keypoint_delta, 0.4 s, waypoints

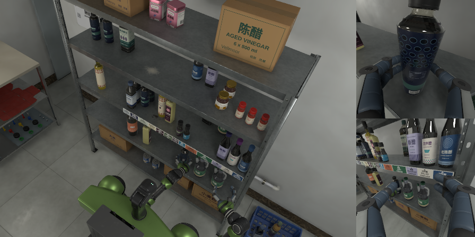R 383 1465 787, 4 9 99, 100 -1 -4, 76, tips 0 -47 145, 12 46 147, -12 46 147. L 180 1755 1191, 6 26 96, 100 0 -6, 57, tips 0 38 146, 12 -36 147, -12 -37 147. Base. Camera 2442, 6 74 67, 100 -8 0

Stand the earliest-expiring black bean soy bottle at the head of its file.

R500500500495500500504500500t500500500i500501500m500501500 L500499500481501501518501499t500469491i500523495m500523495 B500500500
